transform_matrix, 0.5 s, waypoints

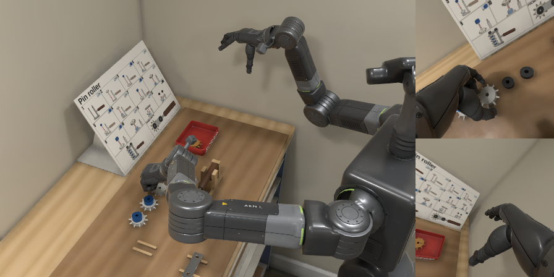R 597 -183 331, 38 -1 -92, 92 0 38, 96, tips 15 -12 123, 21 106 124, 4 106 125, -13 107 122, -28 104 102. L 614 181 25, 5 -15 -99, -97 -26 -1, 42, tips 15 -7 124, 15 -86 125, 7 -43 74, -9 -40 66, -21 -39 60. Base. Camera -148 914 1100, 47 -61 -64, -78 -62 1
right matrix: -0.001 0.923 0.385 0.597 1.000 0.003 -0.005 -0.183 -0.006 0.385 -0.923 0.331; gripper: 0.096; thumb: 0.015 -0.012 0.123; index: 0.021 0.106 0.124; middle: 0.004 0.106 0.125; ring: -0.013 0.107 0.122; little: -0.028 0.104 0.102
left matrix: 0.252 -0.967 0.046 0.614 -0.955 -0.256 -0.149 0.181 0.156 -0.006 -0.988 0.025; gripper: 0.042; thumb: 0.015 -0.007 0.124; index: 0.015 -0.086 0.125; middle: 0.007 -0.043 0.074; ring: -0.009 -0.040 0.066; little: -0.021 -0.039 0.060
base: 0.000 0.000 0.000

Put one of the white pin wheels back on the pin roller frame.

right matrix: -0.001 0.923 0.385 0.598 1.000 0.003 -0.006 -0.183 -0.007 0.385 -0.923 0.331
left matrix: 0.252 -0.967 0.046 0.614 -0.955 -0.256 -0.149 0.180 0.156 -0.006 -0.988 0.026; gripper: 0.021; thumb: 0.015 -0.022 0.124; index: 0.015 -0.069 0.125; ring: -0.010 -0.039 0.066; little: -0.021 -0.039 0.059
